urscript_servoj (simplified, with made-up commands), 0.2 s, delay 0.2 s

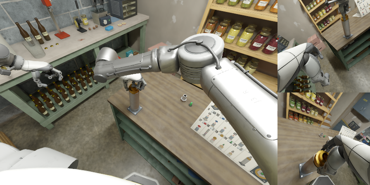R joints 99 -4 -92 75 87 -106 164, 554 177 218, 0 -1 -100, 38 -93 1, 56, tips 12 11 134, 27 83 136, 7 83 136, -11 47 60. L joints -32 86 28 107 109 -56 -30, 434 600 252, -4 -6 -100, -86 50 0, 37, tips 13 -14 128, 16 -88 129, 7 -47 80, -11 -43 71. Torso joints 873. Base. Camera 129 27 708, 62 18 -76, 28 -96 0
right: servoj([1.7215, -0.0746, -1.6123, 1.3042, 1.5206, -1.8442, 2.8704])
right: rq_move(117)
right: set_thumb([0.012, 0.011, 0.134])
right: set_index([0.027, 0.083, 0.136])
right: set_middle([0.007, 0.083, 0.136])
right: set_ring([-0.011, 0.047, 0.060])
left: servoj([-0.5593, 1.5013, 0.4823, 1.8701, 1.9050, -0.9780, -0.5164])
left: rq_move(163)
left: set_thumb([0.013, -0.014, 0.128])
left: set_index([0.016, -0.088, 0.129])
left: set_middle([0.007, -0.047, 0.080])
left: set_ring([-0.011, -0.043, 0.071])
set_torso([0.873])
set_base([0.000, 0.000, 0.0000])

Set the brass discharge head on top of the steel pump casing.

right: servoj([1.7480, 0.0426, -1.6920, 1.5797, 1.2974, -1.6630, 2.6020])
right: rq_move(85)
right: set_thumb([0.012, 0.006, 0.134])
right: set_index([0.026, 0.092, 0.136])
right: set_middle([0.007, 0.092, 0.136])
right: set_ring([-0.011, 0.045, 0.065])
left: servoj([-0.5610, 1.5018, 0.4848, 1.8721, 1.9042, -0.9782, -0.5142])
left: set_ring([-0.011, -0.044, 0.070])
set_base([0.000, 0.000, -0.0003])
